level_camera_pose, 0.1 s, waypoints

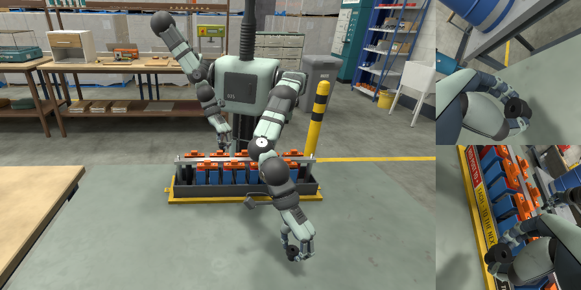R 28 448 842, -1 100 0, 63 0 -78, 24, tips 12 20 104, 20 56 106, 6 58 106, -8 36 47. L 194 517 418, 0 100 -1, -62 0 78, 25, tips 13 -19 104, 20 -56 105, 5 -57 105, -9 -37 47. Base. Camera 572, 1 47 88, 100 -2 0
R507612461499600500563500422024t500500500i500500500m500500500r500500500 L548629355500600499438500578025t500500500i500500500m500500500r500500500 B500500500

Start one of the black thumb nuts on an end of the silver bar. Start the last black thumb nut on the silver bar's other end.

R507612460499600500562501422011t502519495i499491498m500490497 L548629355499600500439500579010t501482495i498510497m499507498 B502475588
